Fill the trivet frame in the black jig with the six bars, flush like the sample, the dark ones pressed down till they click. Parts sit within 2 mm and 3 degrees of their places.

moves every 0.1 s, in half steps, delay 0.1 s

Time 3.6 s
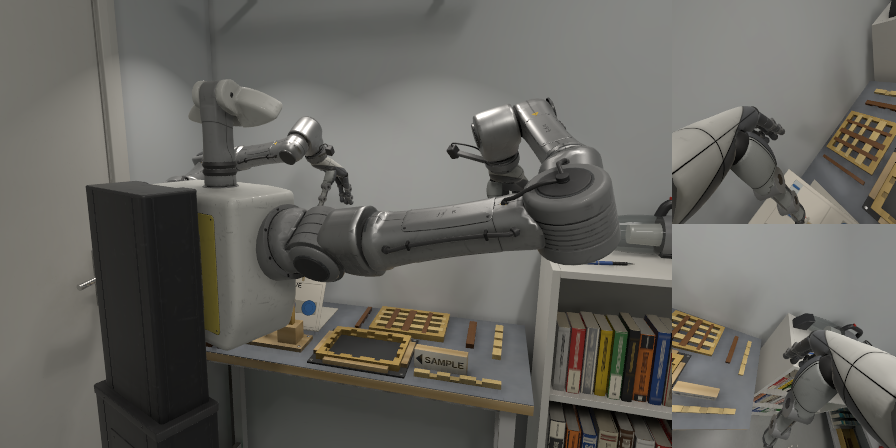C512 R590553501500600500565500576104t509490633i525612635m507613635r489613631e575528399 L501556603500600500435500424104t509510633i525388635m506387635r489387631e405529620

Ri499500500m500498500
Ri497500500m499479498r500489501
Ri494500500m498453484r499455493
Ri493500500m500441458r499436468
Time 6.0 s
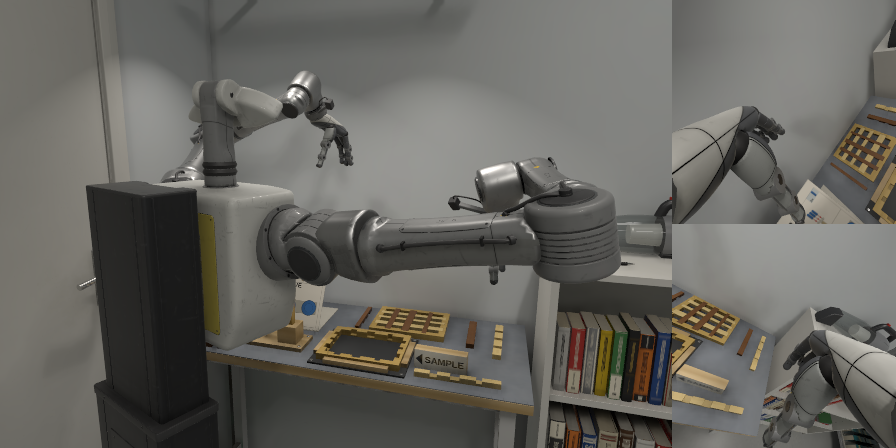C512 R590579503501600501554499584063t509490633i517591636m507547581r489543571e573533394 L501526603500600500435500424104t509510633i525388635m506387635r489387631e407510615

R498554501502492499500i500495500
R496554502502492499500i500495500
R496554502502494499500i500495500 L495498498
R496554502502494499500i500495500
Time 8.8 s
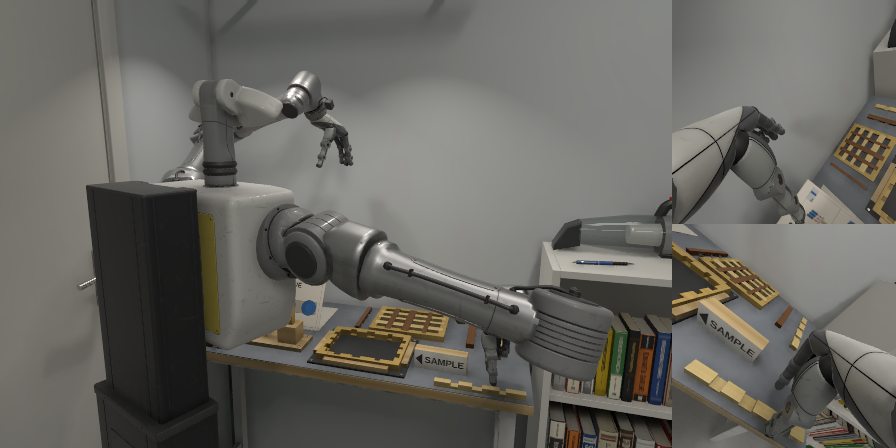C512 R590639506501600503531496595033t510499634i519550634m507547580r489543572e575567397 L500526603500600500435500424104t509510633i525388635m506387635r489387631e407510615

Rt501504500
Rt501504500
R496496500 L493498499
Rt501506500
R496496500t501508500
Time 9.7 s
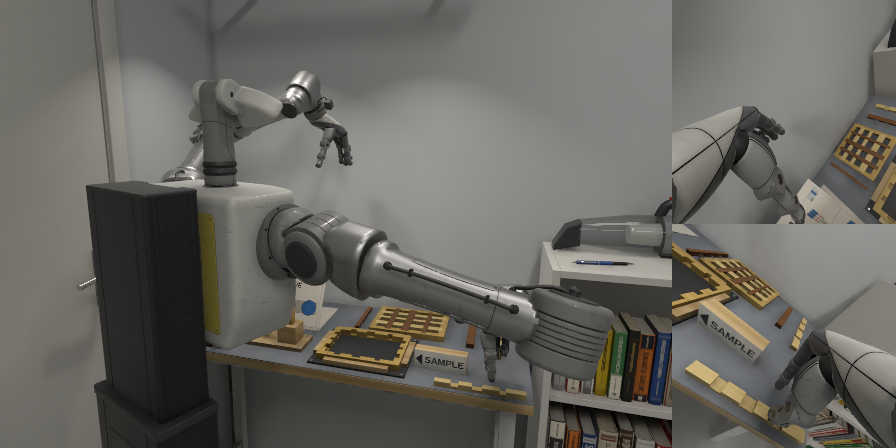C512 R590638506501600503531496595019t513514634i519550634m507547580r489543571e575567397 L500526603500600500435500424104t509510633i525388635m506387635r489387631e406510615

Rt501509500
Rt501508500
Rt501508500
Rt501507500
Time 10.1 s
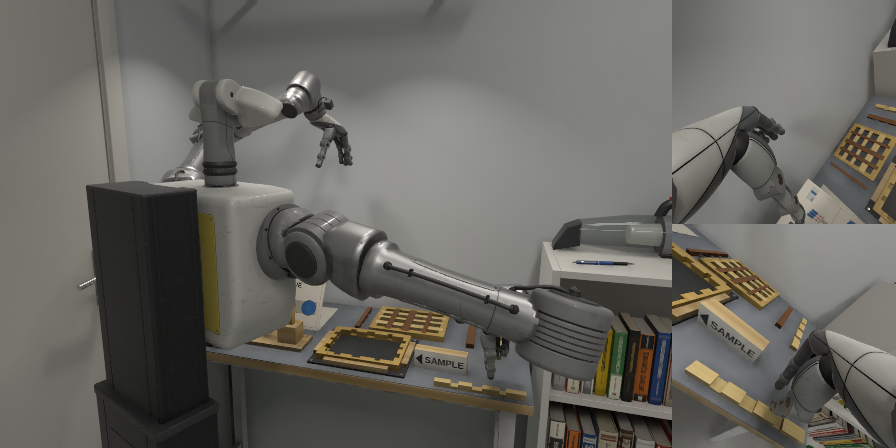C512 R590638506501600503531496595008t514524634i519550634m507547580r489543571e575567397 L500526603500600500435500424104t509510633i525388635m506387635r489387631e406510615

Rt502512500i499507502
R492488497t501506500i498516502
R481474494t500501500i497520502
R458474488500502500500t499493500i498517500
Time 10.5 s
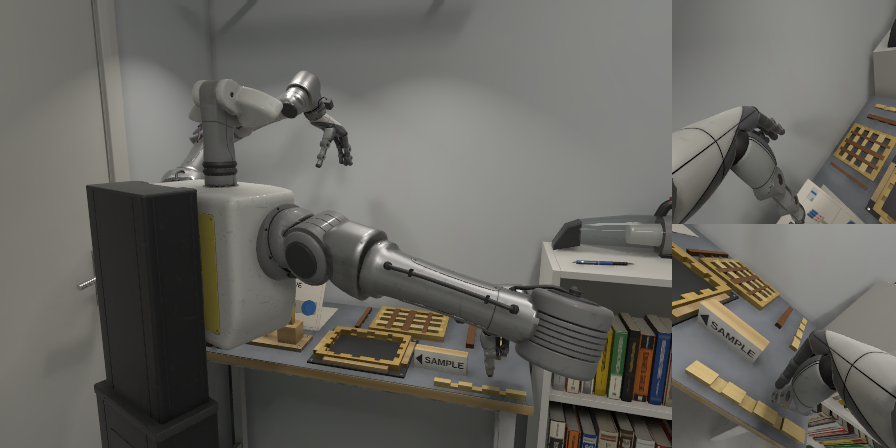C512 R590638506501600503531496595000t516535634i518555636m507547580r489543571e575567397 L500526603500600500435500424104t509510633i525388635m506387635r489387631e406510615

R434486480t498491500i499513499 L496498500
R435504481
R456520488i500504500
R478522496
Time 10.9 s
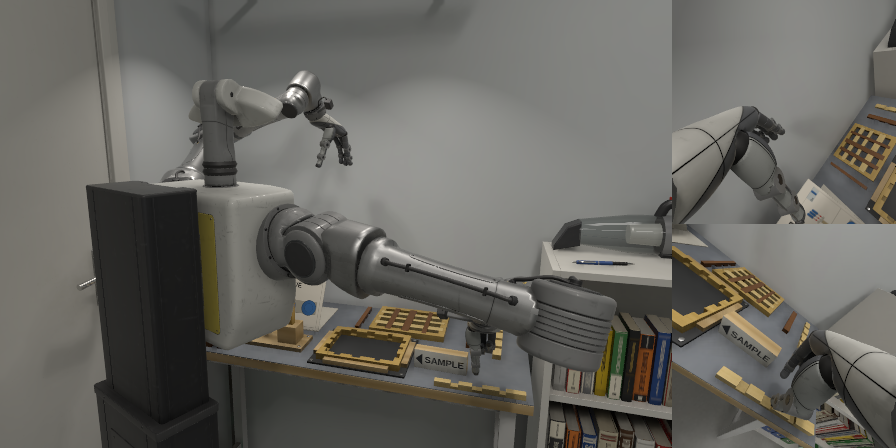C512 R579635503502600504532496595017t515527634i516574635m507547580r489543571e574563394 L500526603500600500435500424104t509510633i525388635m506387635r489387631e406510615

hold
R497502499
hold
hold
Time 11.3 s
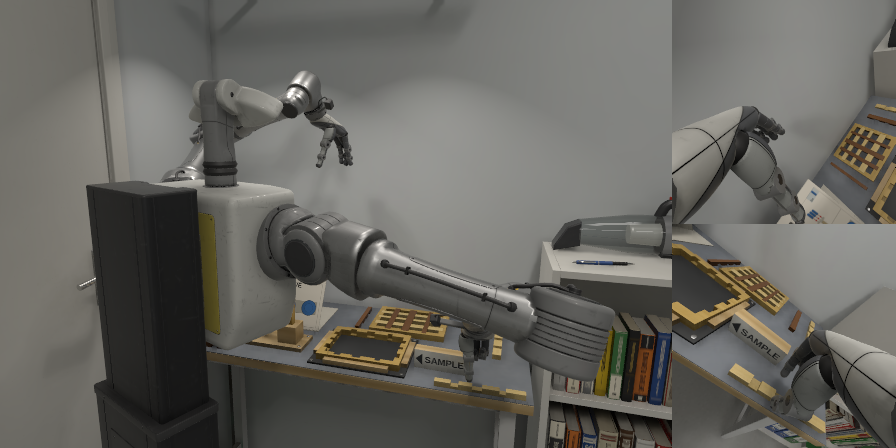C512 R577638503501600503532496595019t515526634i517575635m507547580r489543571e573565394 L500526603500600500435500424104t509510633i525388635m506387635r489387631e406510615

hold
R497498499
R497502499
R497506499
R497510499
R497510499
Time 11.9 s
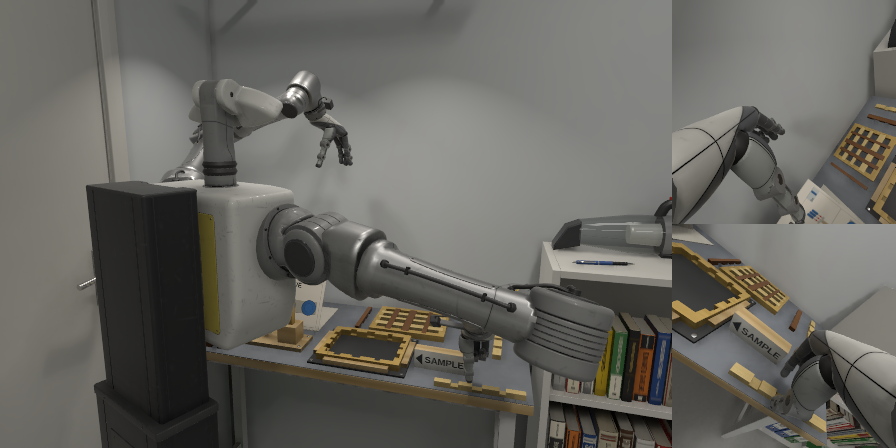C512 R577639503501600503532496595019t515526634i517575635m507547580r489543571e573566394 L500526603500600500435500424104t509510633i525388635m506387635r489387631e406510615

R497510499
R497510499
R497510499
R497510499
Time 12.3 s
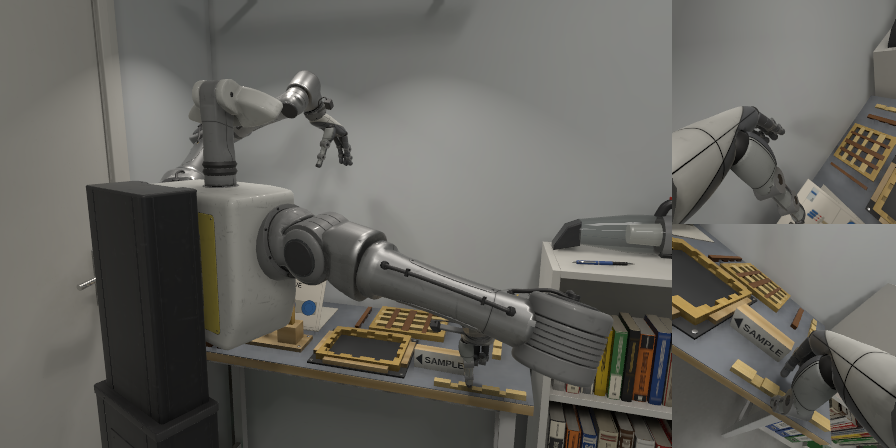C512 R577642502501600503532497595019t515526634i517575635m507547580r489543571e573568394 L500526603500600500435500424104t509510633i525388635m506387635r489387631e406510615

R498510501
R498510501
R497508499
R497510499
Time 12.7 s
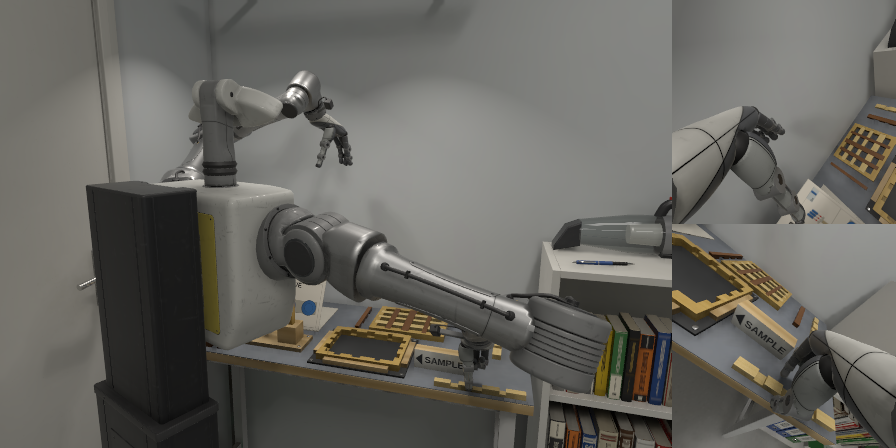C512 R577644503501600503532496595019t515526634i517575635m507547580r489543571e572570394 L500526603500600500435500424104t509510633i525388635m506387635r489387631e406510615

R497510499
R497510499
R497510499
R497510499
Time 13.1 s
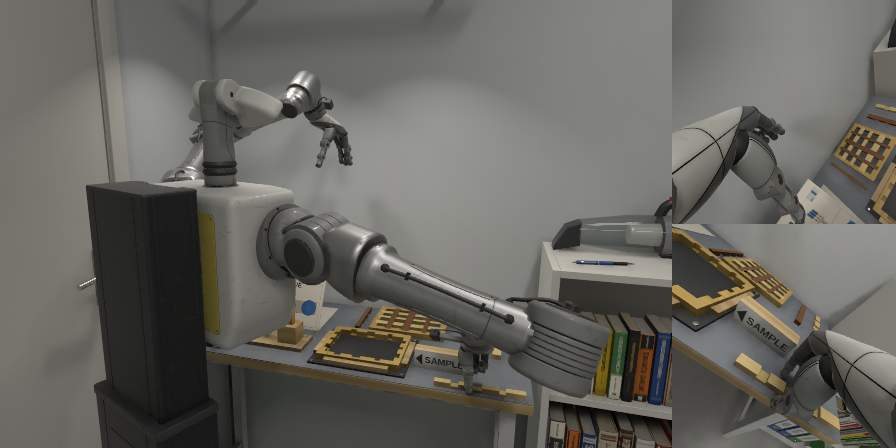C512 R577646502501600503532496595019t515526634i517575635m507547580r489543571e572571394 L500526603500600500435500424104t509510633i525388635m506387635r489387631e406510615

R498510501
R497498499
hold
Ri500501500
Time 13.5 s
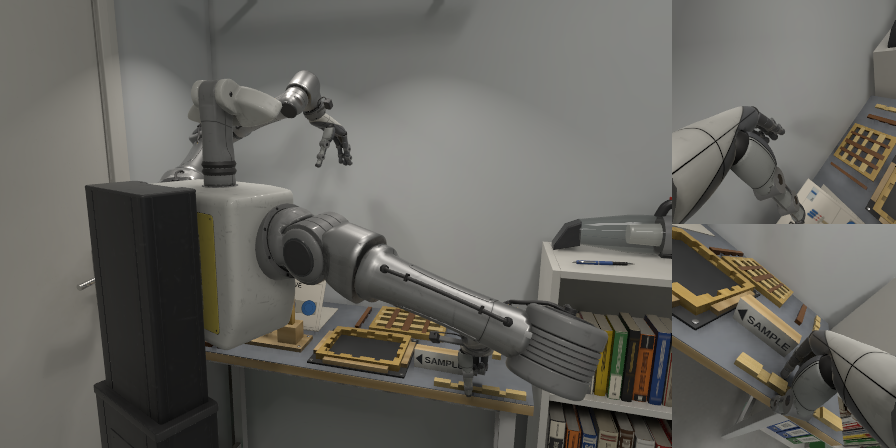C512 R577647503501600504532496595019t515526634i516575635m507547580r489543571e572572394 L500526603500600500435500424104t509510633i525388635m506387635r489387631e406510615

hold
hold
hold
R500498500t501504500i500498500
Rt501507500i500495500
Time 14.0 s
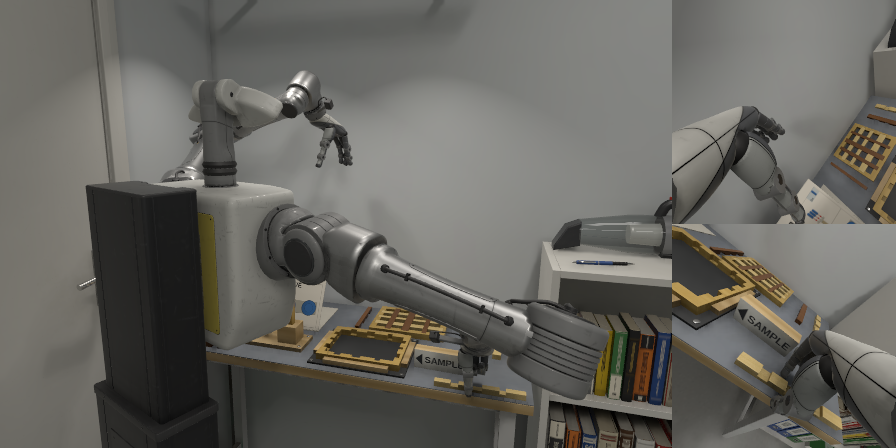C512 R577647502501600503532496595019t515526634i517575635m507547580r489543571e572572394 L500526603500600500435500424104t509510633i525388635m506387635r489387631e406510615

Rt502510500i500491500
R499498498500502500500t502510500i501489500
Rt500503499i500496499
Rt501511496i501492497m500500497r500500497
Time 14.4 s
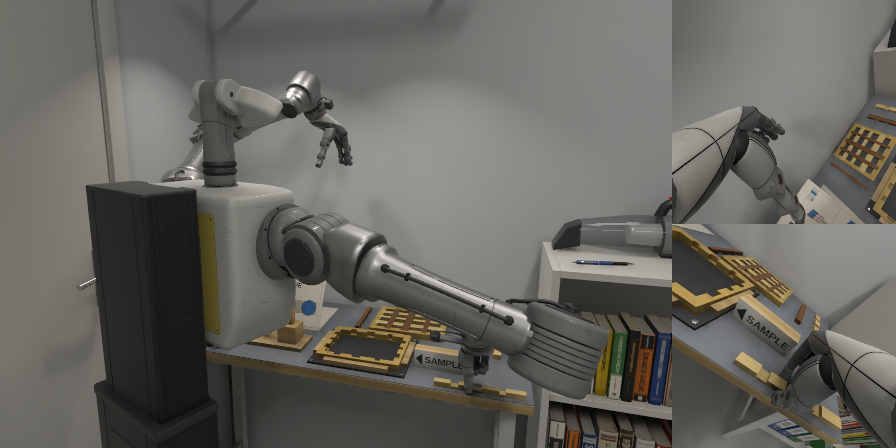C512 R577647502501600503532496595007t516533635i517566636m507547580r489543571e572572394 L500526603500600500435500424104t509510633i525388635m506387635r489387631e406510615

R498500501t501519493i502486494
Rt502521492i503484493m500500496r500500497
Rt502523492i502485494m500500497r500500497
Rt502523492m500500497r500500497
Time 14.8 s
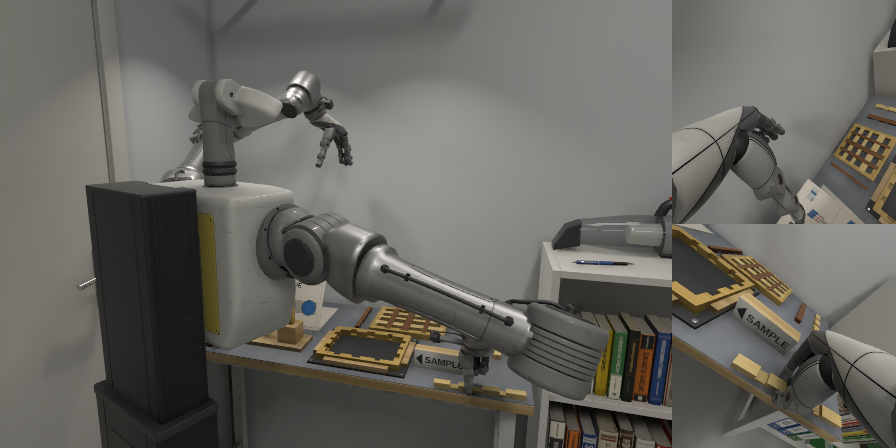C512 R577648502501600503533497594004t516534634i518562633m507547577r489543568e572572394 L500526603500600500435500424104t509510633i525388635m506387635r489387631e406510615

R499494503t502523492i502486495m500500497r500500497
R499478503t502523492m500500497r500501497
R497456504t502523492m500500497r500501497
R492428506t502521493i503484494m500500497r500501497
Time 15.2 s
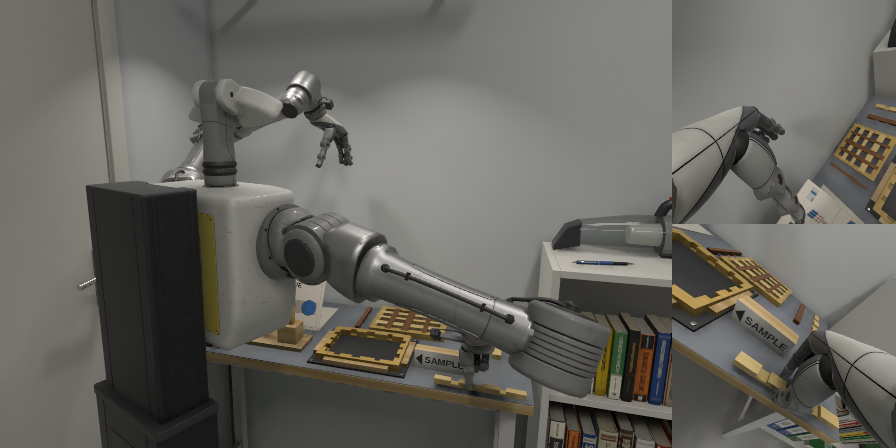C512 R577646502501600503533497594003t516536634i517563634m507547574r489544565e572571394 L500526603500600500435500424104t509510633i525388635m506387635r489387631e406510615

R482410513t502520493i503483493m500500497r500501497
R458418537t501520493m500500497
R433442563t502520493m500500497r500501499
R418470582t501520493m500501498r500502499
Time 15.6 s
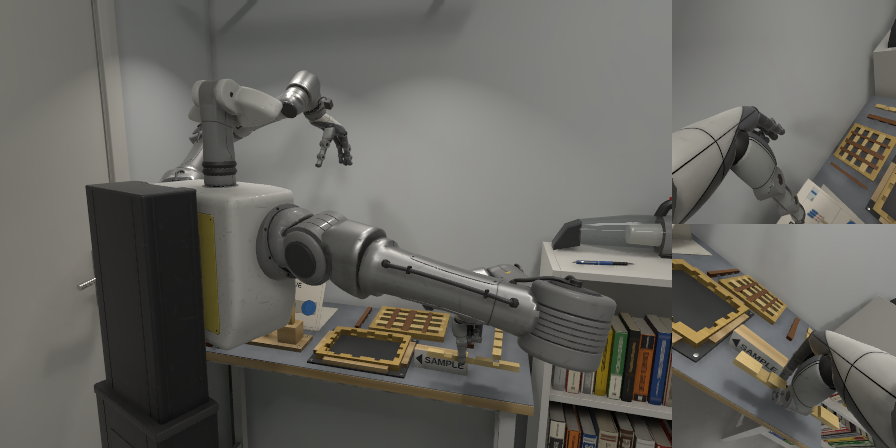C512 R572630508501600504533496594003t516537634i517564634m507548570r489545561e575564396 L500526603500600500435500424104t509510633i525388635m506387635r489387631e406510615

R414486588t501520493
R412494587t501520493
R410496588t501520493e510590631
R409496586t501520493e499584640
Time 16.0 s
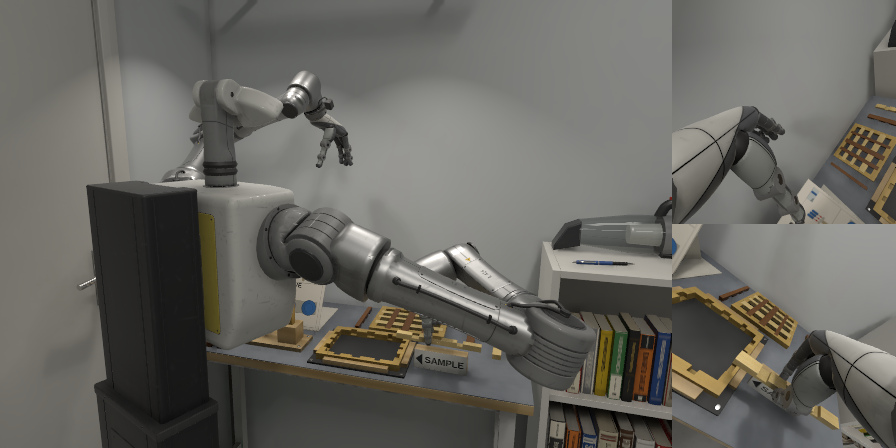C512 R555627525501600503533497594004t516536634i517564634m507549568r489547560e580581416 L500526603500600500435500424104t509510633i525388635m506387635r489387631e406510615

R410498588t501520493e490572644
R412498587t501520493e482558643
R412498587t501520493e473548641
R413502584t501520493i503482493e463542635
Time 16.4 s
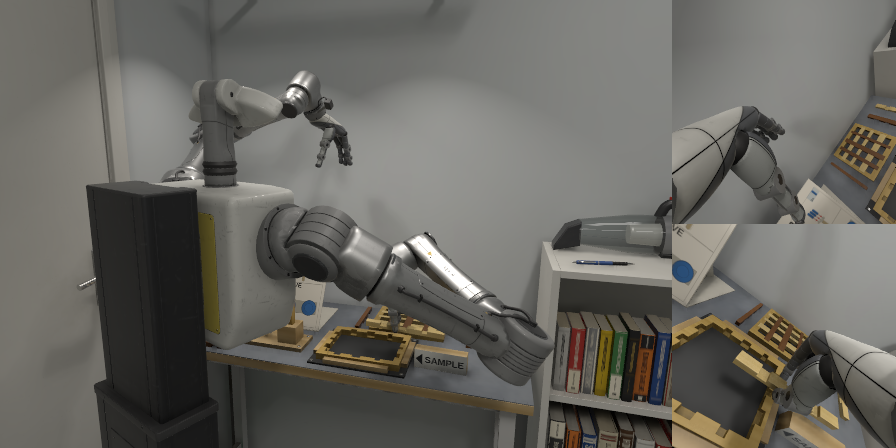C512 R540627541501600503533497595004t516536634i517564634m507549568r489547560e579596445 L500526603500600500435500424104t509510633i525388635m506387635r489387631e406510614

R412508582t501520493e456538625
R424528572t501520493e453536598
R439544557t501520493e455536565
R463550534t501520493e466532526
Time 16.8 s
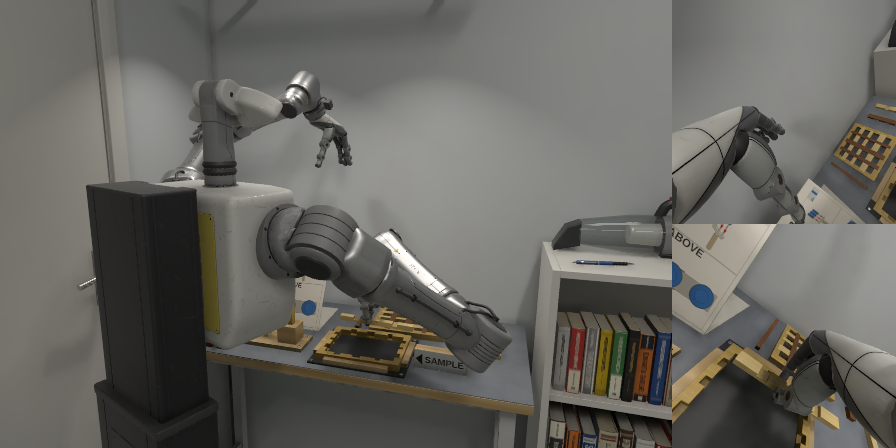C512 R521631560501600503533497595004t516536634i517564634m507549568r489547560e570604470 L500526603500600500435500424104t509510633i525388635m506387635r489387631e406510615

R484544513t501520493
R497526499t501520493
R500510496t501520493
Rt501520493
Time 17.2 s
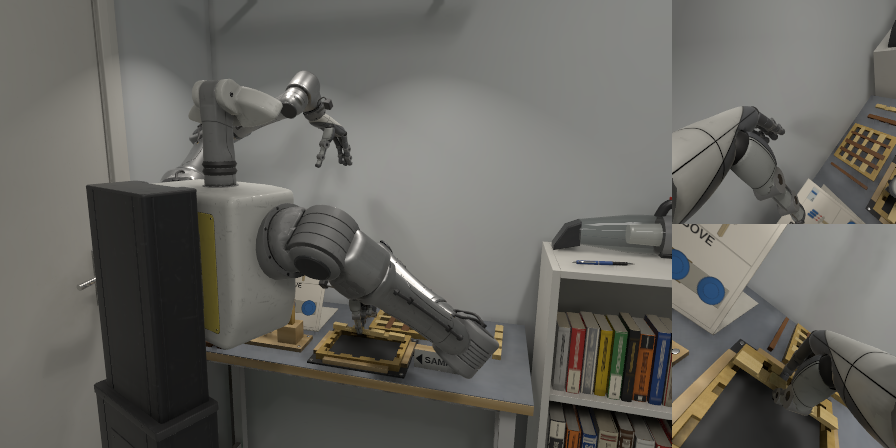C512 R518639563501600503532497595004t516536634i517564634m507549568r489547560e565609473 L500526603500600500435500424104t509510633i525388635m506387635r489387631e406510615

Rt500520493
Rt500520493
Rt500519493
Rt500520493
Rt500520493
R501500497t500520493
Rt500519493
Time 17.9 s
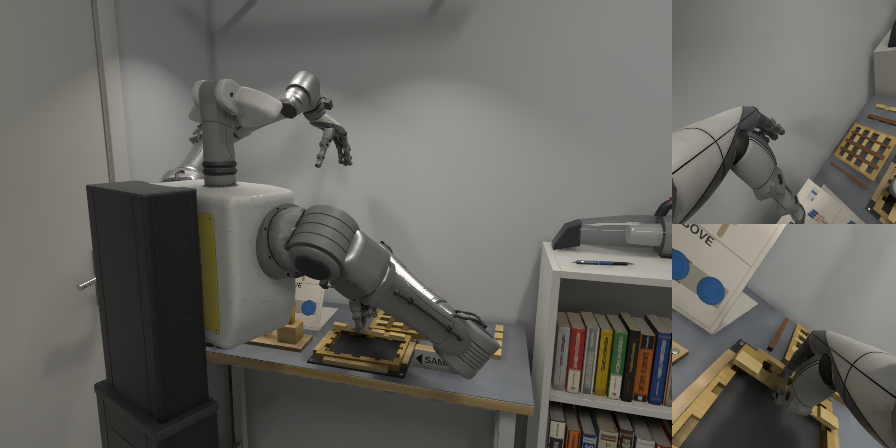C512 R518639563501600503532496595004t516536634i517564634m507549568r489547560e566609473 L500526603500600500435500424104t509510633i525388635m506387635r489387631e406510615

Rt500519493
R501498497t500519493
Rt500519493
Rt500519493
Rt500519493
R499500498499502498500t500519493
R499502498t500519493
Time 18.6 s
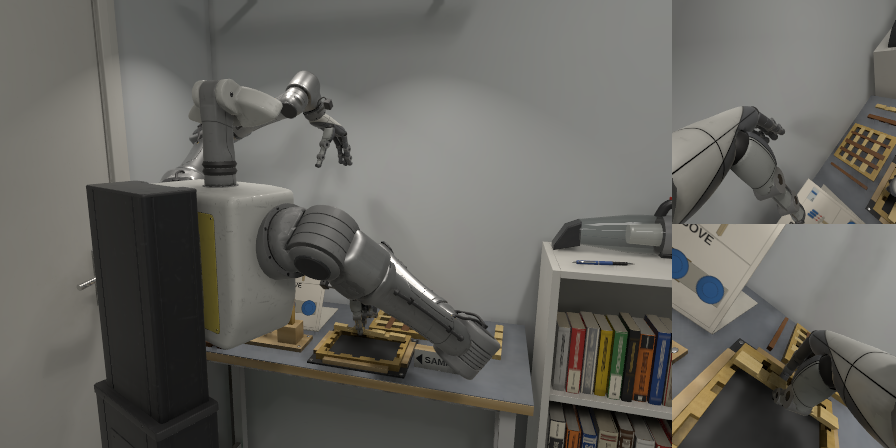C512 R518639563501600503532496595004t516536634i517564634m507549568r489547560e566609473 L500526603500600500435500424104t509510633i525388635m506387635r489387631e406510615

R499506498t500519493
R498508496t500519493
R500508496t500519493
R501506497t500519493
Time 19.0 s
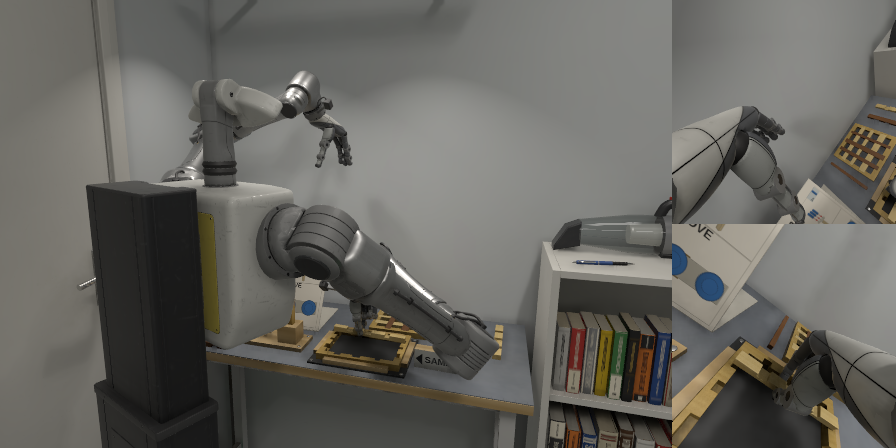C512 R518640563502600503533497594004t516536634i517564634m507549568r489547560e565609473 L500526603500600500435500424104t509510633i525388635m506387635r489387631e406510615

R504504498t500519493
R503506496499500498500t500519493
R501508497t500519493
R499510498499500498500t500519493
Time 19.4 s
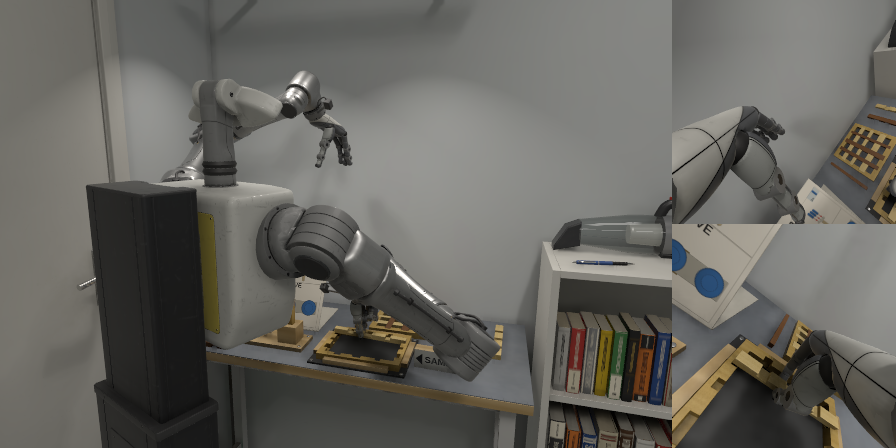C512 R519642563502600503533497594004t516536634i517564634m507549568r489547560e565609472 L500526603500600500435500424104t509510633i525388635m506387635r489387631e406510615

R499510498500500496500t500519493
R497510499499500494500t500519493
R497510499t499519493
R499508498499500498500t499519493
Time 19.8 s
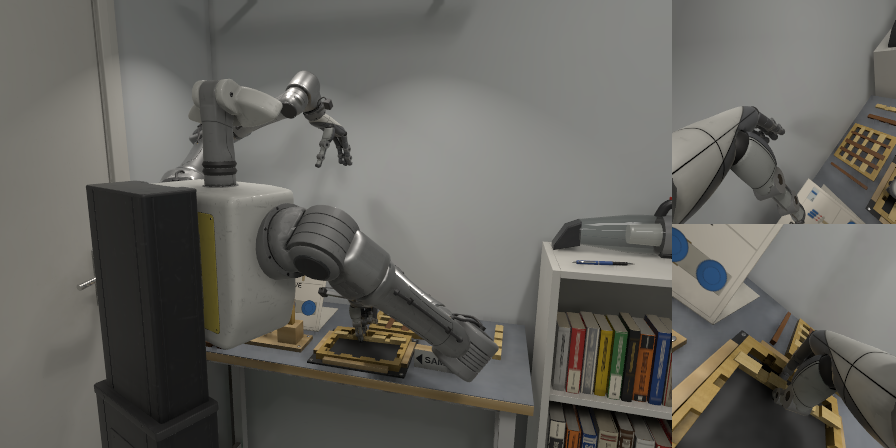C512 R519644563505600502533496594004t516536634i517564634m507549568r489547560e565610473 L500526603500600500435500424104t509510633i525388635m506387635r489387631e406510615

R498504496t499519493
Rt499519493
Rt499519493i503481492
Rt499519493
R499500498t499511497i502488496
R499498498t500502500i500498500
Rt500499500i500501500
hold
Rt500500499i500501499
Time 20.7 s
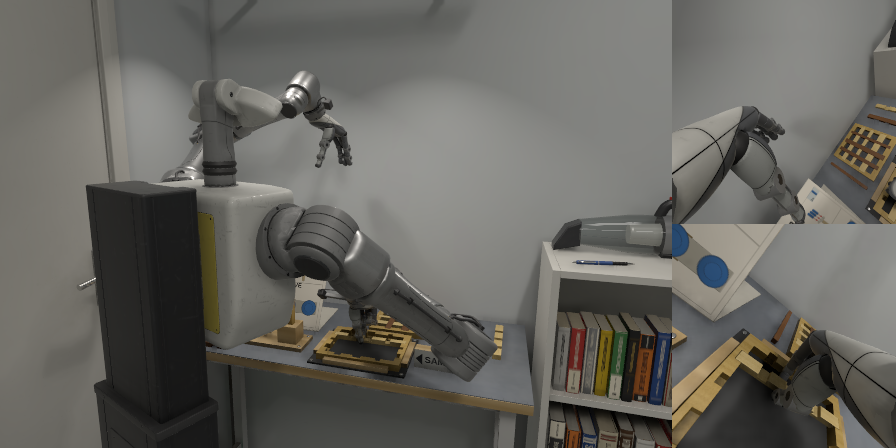C512 R519645563506600501533497594006t516535634i517565635m507549568r489547560e565610473 L500526603500600500435500424104t509510633i525388635m506387635r489387631e406510615

Rt500499500i500501500
Rt500499500i500501500
R501490497t500499500i500501500e496502502
R505472497500504500500
R522460500500512500500t500496500i500503500m500500502r500499502
R555462503500528500500t499493500i500508501m500498504r500497506e520474508
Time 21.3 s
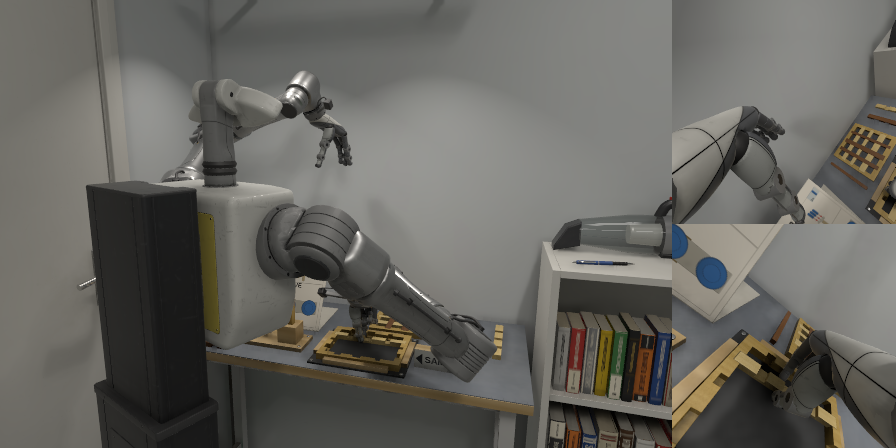C512 R519643563506600501534497594008t516533634i517567634m507549568r489547560e564610473 L500526603500600500435500424104t509510633i525388635m506387635r489387631e406510615

R587472503500542500500t498491500i499509501m500497505r500497507e538450508
R606482502501552502500m500499507r500498507e552426505
R614488503501556502500m500500507r500499505e554414509
R616494504500556500500i500502500m500501506r500500504e547414510
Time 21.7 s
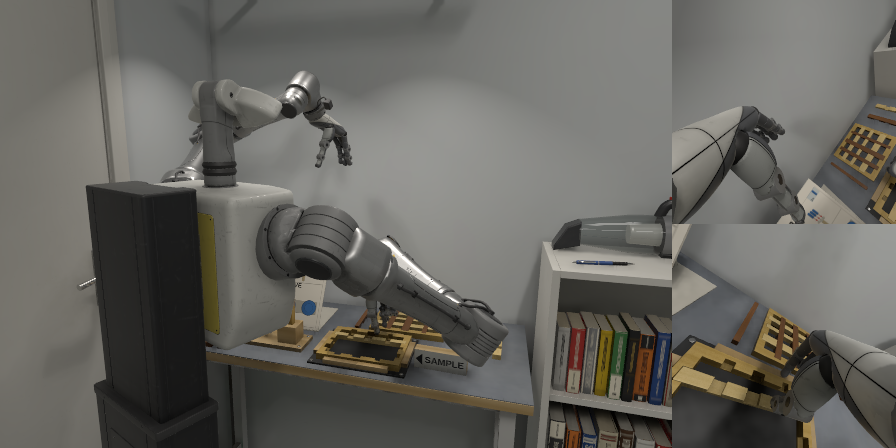C512 R534637563505600500557497582020t514525634i516576635m507546574r489544567e572601474 L500526603500600500435500424104t509510633i525388635m506387635r489387631e406510615

R616496504502554499500m500500502e541416511
R618494503502552499500m500501502e531426509
R619494505502552499500e523436511
R619496505500552500500e514454511
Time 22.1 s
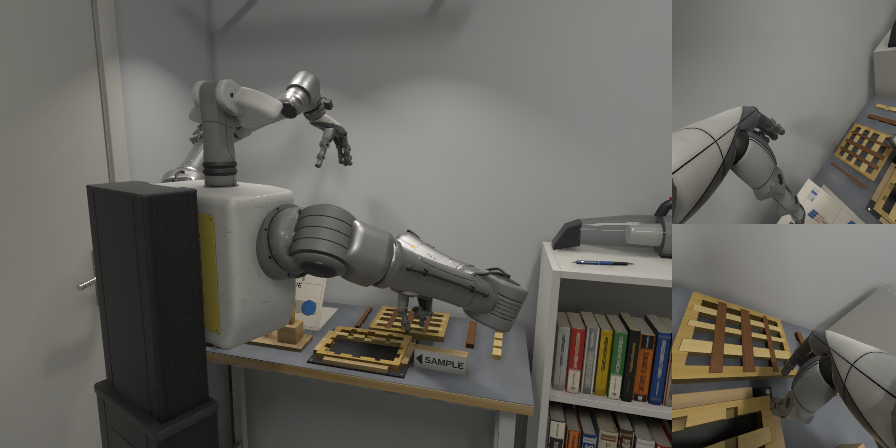C512 R559637564504600499584497554022t514524634i516578635m507547579r489544571e580584475 L500526603500600500435500424104t509510633i525388635m506387635r489387631e406510614

R618496503500552500500e510458515
R615496502502552499500e504468521
R616494504504554498500e500470527
R615498502502554499500e496470536
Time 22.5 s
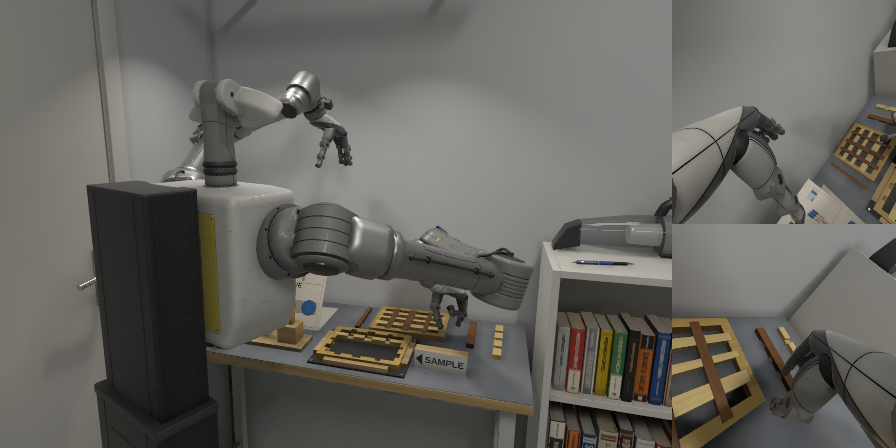C512 R583636565503600498598497520023t514524634i516578635m507547580r489544571e583575478 L500526603500600500435500424104t509510633i525388635m506387635r489387631e406510615

R614500503502554499500
R606502505502552499500
R589510502501546497500e478492554
R564516502501534497500e479492547
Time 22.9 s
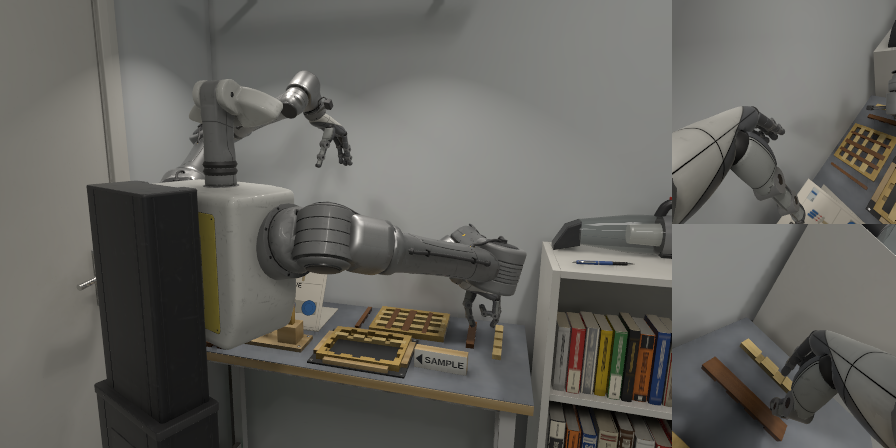C512 R607637566502600498598498481023t514524634i516578635m507547580r489544571e581570485 L500526603500600500435500424104t509510633i525388635m506387635r489387631e406510614

R538514501503520496500e484498535
R513510500
hold
hold
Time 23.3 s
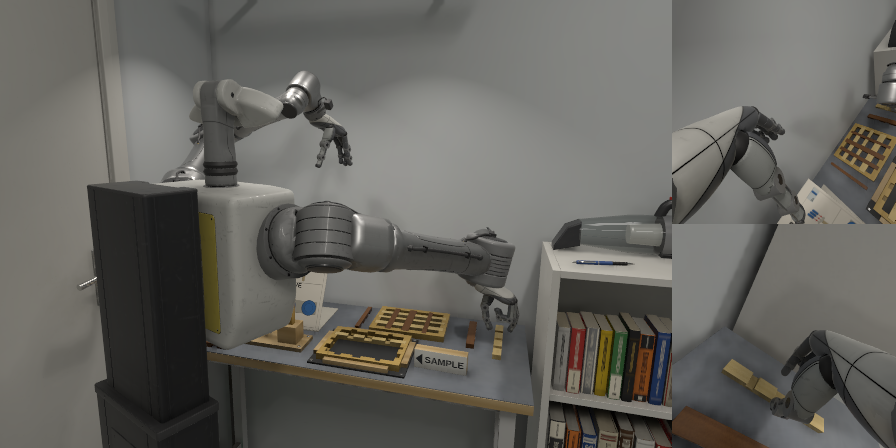C512 R617640567503600499593497464023t514524634i516578635m507547580r489544571e579569491 L500526603500600500435500424104t509510633i525388635m506387635r489387631e406510614

hold
hold
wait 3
R497498499
hold
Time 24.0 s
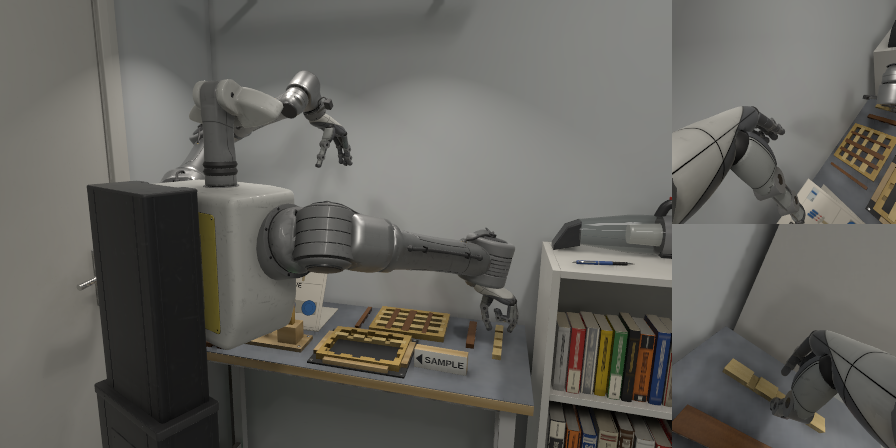C512 R616640567503600499594497465023t514524634i516578635m507547580r489544571e579569491 L500526603500600500435500424104t509510633i525388635m506387635r489387631e406510614

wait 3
R497502499
R497508499
R495510498
R496510497
R496510497
